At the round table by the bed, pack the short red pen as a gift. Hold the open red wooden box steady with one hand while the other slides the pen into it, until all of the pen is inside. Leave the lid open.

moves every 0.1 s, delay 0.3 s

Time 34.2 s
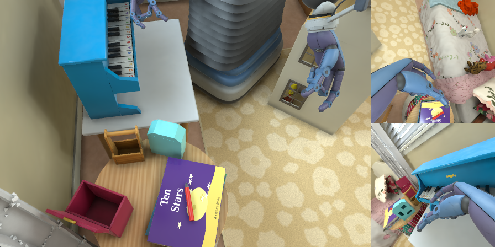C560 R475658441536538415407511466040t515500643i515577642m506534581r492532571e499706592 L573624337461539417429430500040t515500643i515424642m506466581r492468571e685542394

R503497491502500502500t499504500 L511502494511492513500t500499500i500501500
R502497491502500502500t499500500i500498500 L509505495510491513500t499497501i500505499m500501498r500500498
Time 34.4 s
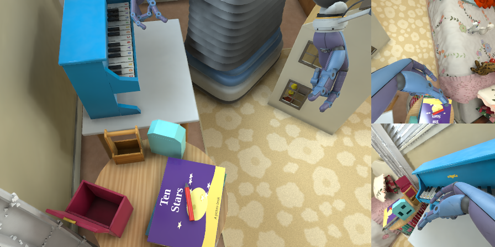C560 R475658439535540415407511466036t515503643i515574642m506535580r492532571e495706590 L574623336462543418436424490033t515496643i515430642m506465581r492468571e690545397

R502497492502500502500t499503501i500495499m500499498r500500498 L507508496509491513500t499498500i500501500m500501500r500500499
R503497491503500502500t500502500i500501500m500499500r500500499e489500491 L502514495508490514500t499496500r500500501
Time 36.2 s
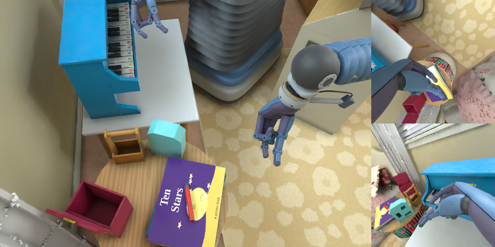C560 R477653423530555422406506468031t516508644i515573643m506535580r492532570e475704563 L551655317486567427526432432020t516485644i515435642m506464580r491468571e671624386

R502498489503500502500e482493489 L480515486512486503500
R502497489503500502500e489495487 L481514486512485503500
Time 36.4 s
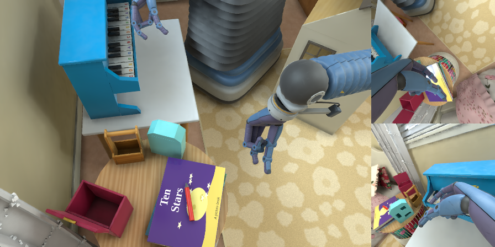C560 R478652420529557423405505468031t515508644i515573643m506535580r492532570e472703559 L546659314492574433535439429020t516485644i515435642m506464580r491468571e662631384

R503497488503501502500e491495487 L481514487512485503500
R503497489e487493488 L482514487512486503500
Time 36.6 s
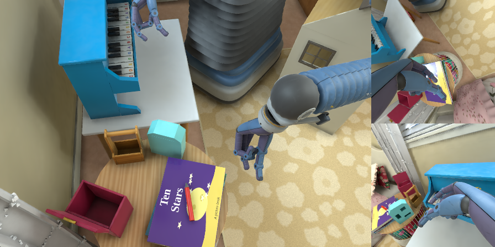C560 R478652418528559424405504469031t515508644i515573643m506535580r492532570e468701555 L542663311496579439544447428020t516485644i515435642m506464580r491468571e654635382

R502496489502500502500e482491489 L483512487512486503500
R502498489503500502500e481491489 L484512487512486503500
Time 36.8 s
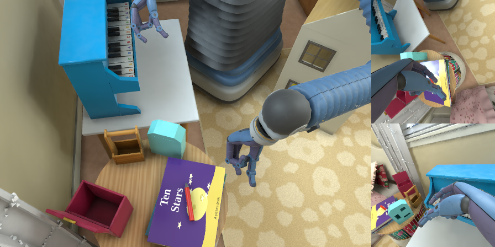C560 R478651416527561425405504469031t515508644i515573643m506535580r492532570e466700551 L537666309501585447553454428020t516485644i515435642m506464580r491468571e646639381

R502497488503501502500e481489486 L484512487512485503500
R502497487503501502500e482489486 L485512488511485502500
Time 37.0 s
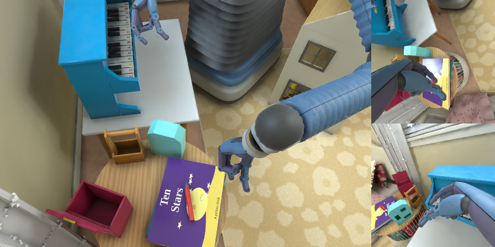C560 R478650413525562426405503470031t515508644i515573643m506535580r492532570e464699548 L533669306505589455561462431020t516485644i515435642m506464580r491468571e639641379

R503498486503501501500e483488485 L485512489511486502500
R502497487503501501500e483488486 L486510488511486503500
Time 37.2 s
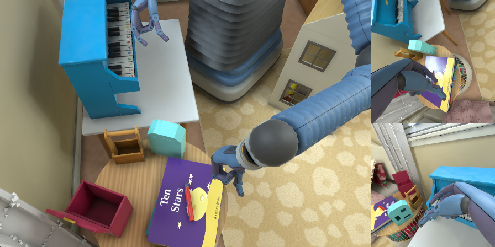C560 R478650411525564428405502470031t515508644i515573643m506535580r492532570e461697544 L530672304507593465569470434020t516485644i515435642m506464580r491468571e632643378

R502498488503501502500e486489487 L487511489512485502500
R502497487503501502500e492492486 L487510489512485502500
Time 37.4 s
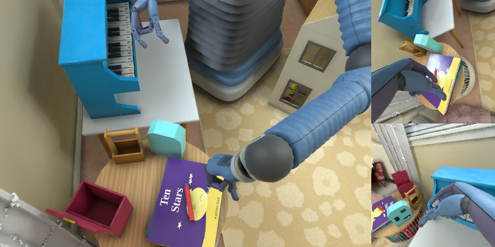C560 R478649408523566429404502471031t515508644i515573643m506535580r492532570e457694540 L526675302509596474577476440020t516485644i515435642m506464580r491468571e626645378

R503497486503501502500e497493486 L488510489511485502500
R502497486503501501500 L488511489511485502500
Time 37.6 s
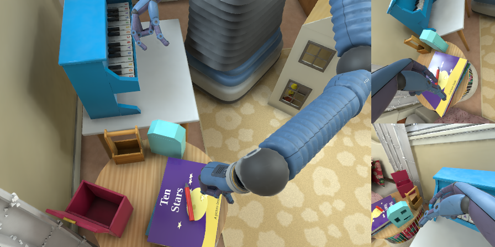C560 R479649405522568430404502472031t515508644i515573643m506535580r492532570e454692535 L523677300510598483583483447020t516485644i515435642m506464580r491468571e620645377

R502497486503501501500 L488510490511485502500
R501498487503502502500 L489510490511485502500
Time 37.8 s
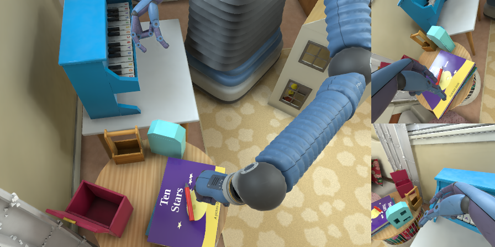C560 R479648403520570431404501473031t515508644i515573643m506535580r492532570e453690531 L520679298510599494589488455020t516485644i515435642m506464580r491468571e614646376

R502498486503502502500 L490510490510485501500
R502498485503502501500 L491510490510485501500
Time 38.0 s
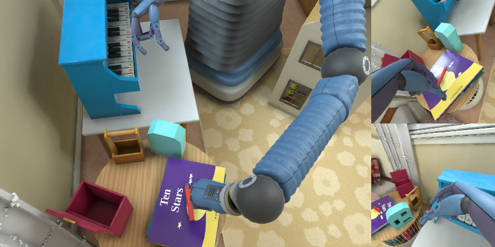C560 R479648400519572433404501473031t515508644i515573643m506535580r492532570e453688527 L517681297509600504593493465020t516485644i515435642m506464580r491468571e609645376

R501498485503501501500 L490509491511484501500
R501499486503501502500 L491509491511484501500
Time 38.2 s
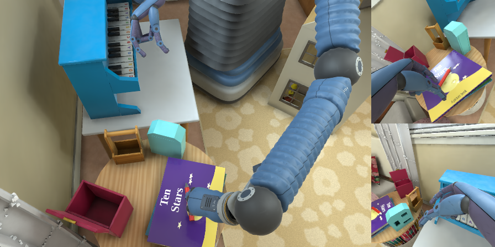C560 R479647397517573434403500475031t515508644i515573643m506535580r492532570e454687523 L515683295507599513597497475020t516485644i515435642m506464580r491468571e604645376

R501499488503502502500e496494490 L491509492510486501500
R501498490 L494507493508488501500
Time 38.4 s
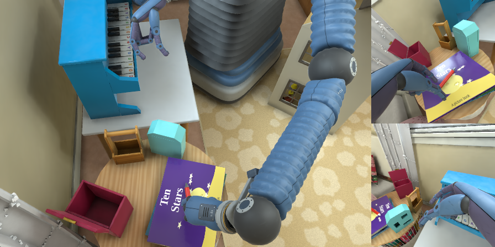C560 R479647394516575436403500476031t515508644i515573643m506535580r492532570e455686519 L512685293504598522599499486020t516485644i515435642m506464580r491468571e600645375

R501499492501501500500 L496506495506491500500
R501500494501501500500 L497505497504494500500
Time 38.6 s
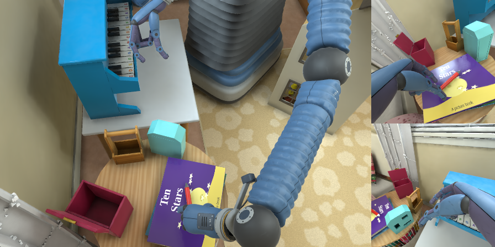C560 R479647391515577437403499477031t515508644i515573643m506535580r492532570e455684516 L510687292501595531600500498020t516485644i515435642m506464580r491468571e597644375

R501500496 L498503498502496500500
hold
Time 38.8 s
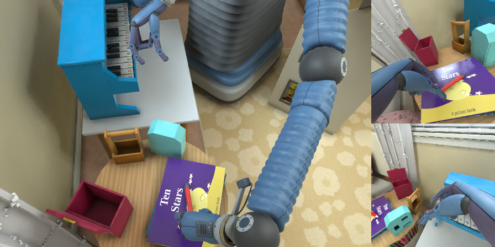C560 R479646389513578438402499478031t515508644i515573643m506535580r492532570e455683513 L508688291497593537600501507020t516485644i515435642m506464580r491468571e594643375

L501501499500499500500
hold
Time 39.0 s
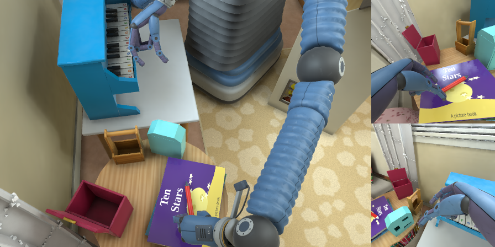C560 R479646387513578439402500479031t515508644i515573643m506535580r492532570e455682511 L507689290495592540599500512020t516485644i515435642m506464580r491468571e592643375

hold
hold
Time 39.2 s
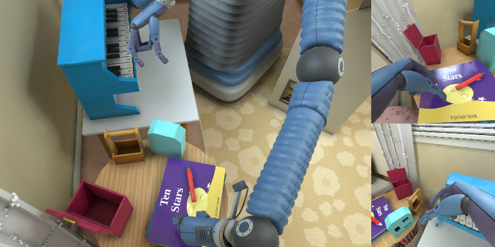C560 R479646387513578439402499479031t515508644i515573643m506535580r492532570e455682511 L507689290495591540599500514020t516485644i515435642m506464580r491468571e592643375

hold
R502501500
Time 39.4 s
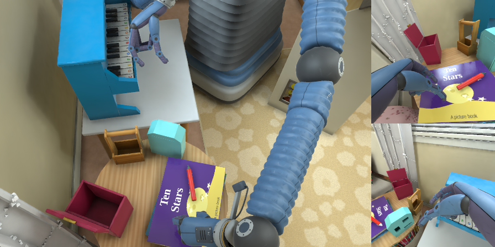C560 R479646387513578439402499479031t515508644i515573643m506535580r492532570e455682511 L507689290495591540599500514020t516485644i515435642m506464580r491468571e592643375

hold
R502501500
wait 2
